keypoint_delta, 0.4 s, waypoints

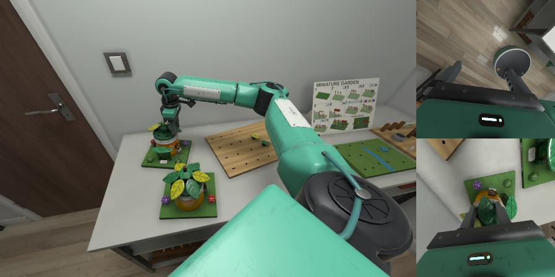R -149 439 552, 0 100 0, -9 0 -100, 46. L -583 283 -151, 0 100 0, 79 0 61, 110. Base. Head -38 42. Camera 597, 0 67 74, 100 0 0

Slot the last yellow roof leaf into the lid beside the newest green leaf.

R508480502499500500500500500 L500500500 B500500500
